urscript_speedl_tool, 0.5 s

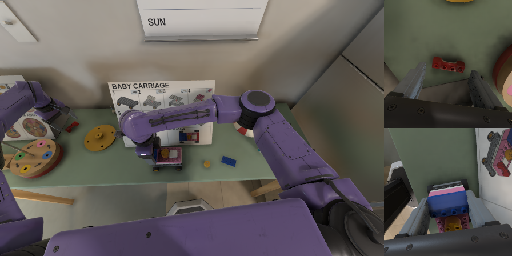R -158 528 226, 0 100 1, -2 -1 100, 63. L -630 566 410, -11 99 5, -42 0 -91, 76. Base. Camera 617, 0 83 55, 100 0 0

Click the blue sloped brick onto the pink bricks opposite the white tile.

speedl(in_tool([0.000, 0.000, 0.000, 0.00, 0.00, 0.00]), a=5) # right
rq_move(115) # right
speedl(in_tool([0.004, 0.000, 0.039, 0.00, 0.00, 0.00]), a=5) # left
rq_move(50) # left
set_base([0.000, 0.000, 0.000])
